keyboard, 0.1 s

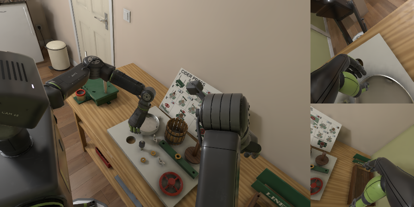R 223 393 266, 0 100 0, 90 0 43, 96, tips 15 -12 123, 21 106 124, 4 106 125, -13 107 122, -28 104 102. L -5 790 670, 20 96 21, 66 -29 70, 18, tips 15 -31 124, 21 -63 126, 4 -63 125, -13 -64 122, -28 -66 109. Base. Camera 856, 8 67 74, 99 -12 0

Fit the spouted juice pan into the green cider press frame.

L> f6
